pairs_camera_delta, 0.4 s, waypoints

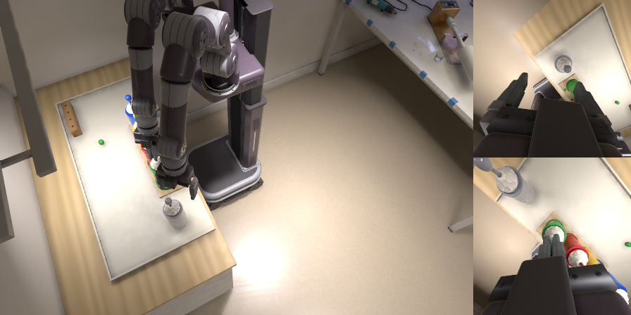R -306 -9 1176, -5 69 72, -99 -14 6, 7. L -184 102 1010, -6 60 80, -95 -29 14, 94. Base. Camera 2101, 0 -47 -88

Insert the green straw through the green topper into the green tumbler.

R: position x=-1 y=+13 z=+26 rotation rx=-0.1 ry=+0.0 rz=+0.0 grip=-1 | L: position x=+0 y=+0 z=+0
